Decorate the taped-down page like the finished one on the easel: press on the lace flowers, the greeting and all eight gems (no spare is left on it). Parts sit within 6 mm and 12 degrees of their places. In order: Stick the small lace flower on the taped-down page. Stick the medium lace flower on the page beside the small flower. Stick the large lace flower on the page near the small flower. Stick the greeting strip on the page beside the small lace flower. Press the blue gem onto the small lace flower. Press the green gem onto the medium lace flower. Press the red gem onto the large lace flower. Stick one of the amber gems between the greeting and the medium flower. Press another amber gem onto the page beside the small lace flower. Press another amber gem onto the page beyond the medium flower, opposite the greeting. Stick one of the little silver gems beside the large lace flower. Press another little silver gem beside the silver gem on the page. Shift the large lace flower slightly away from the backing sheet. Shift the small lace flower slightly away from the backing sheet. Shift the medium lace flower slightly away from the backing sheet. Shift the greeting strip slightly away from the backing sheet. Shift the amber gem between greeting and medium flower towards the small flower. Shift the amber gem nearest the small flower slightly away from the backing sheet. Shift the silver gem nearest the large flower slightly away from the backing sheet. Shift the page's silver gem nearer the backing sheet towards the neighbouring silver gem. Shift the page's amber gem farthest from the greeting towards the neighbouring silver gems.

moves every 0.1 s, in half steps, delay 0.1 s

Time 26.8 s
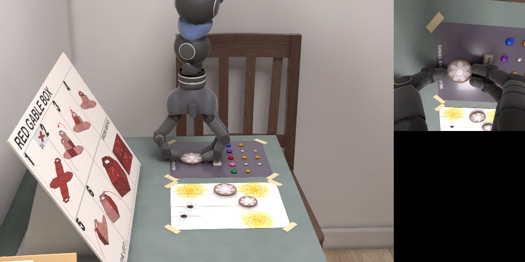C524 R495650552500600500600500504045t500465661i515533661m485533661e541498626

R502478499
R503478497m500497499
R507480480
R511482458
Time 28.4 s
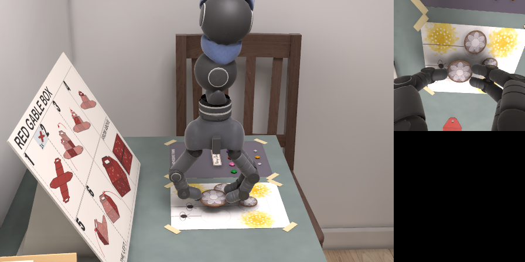C524 R506646498500600501600500505045t500465659i515532660m485533660e527487579

R504508484
hold
hold
hold
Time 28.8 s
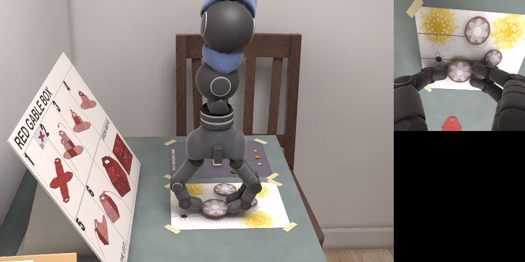C524 R507648495500600500600500505045t500465659i515532660m485533660e525488574

R503504497
R503510495
R503512497
R502512499
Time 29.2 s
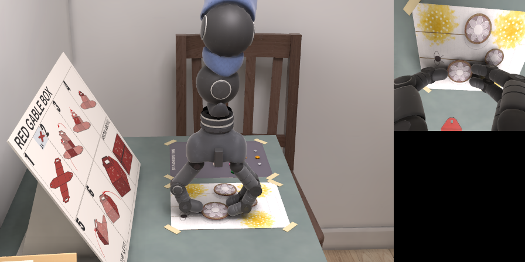C524 R507650494500600500600500505045t500465659i515532660m485533660e525489573

hold
hold
R502502501
R502498501t500502500i500498500m500499500
Rt500501500i500499500
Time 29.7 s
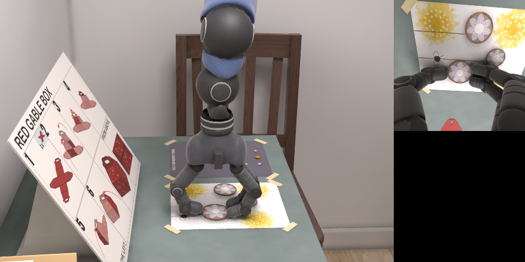C524 R507650494500600500600500505044t500466658i515532659m485532660e524489573

R502498501t500499500i500501500m500501500
Rt500497499i500502501m500502500
Rt500497500i500503502m500503501
hold
hold
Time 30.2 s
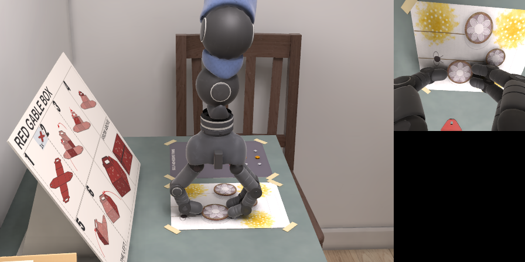C524 R507650494500600500600500505047t500464658i515534660m485533660e524489573

Ri500501502
hold
Ri500502501
Ri500502501
Rt500498503i500504504m500502503
R504496501i500505505
R506492500i500505506
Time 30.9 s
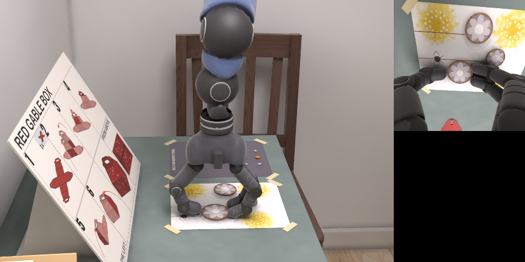C524 R507650494500600500600500505050t500462659i515534661m485535661e524489573

R506494500i500506505
R504494501
R504486499i500506502
R503476503t500506497i500500496m500496497
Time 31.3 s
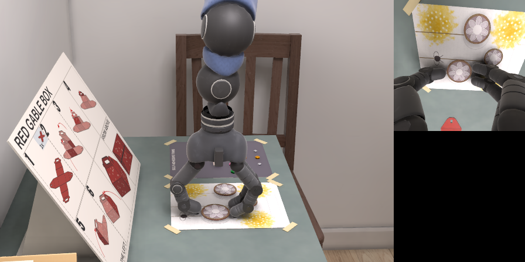C524 R507649494500600500600500505053t500461661i515536666m485537663e525488573

R504476522t500514497i500489493m500488496
R504480545t500512498i500487494m500488497
R504482569t500507499i500489497m500490499
R505484588
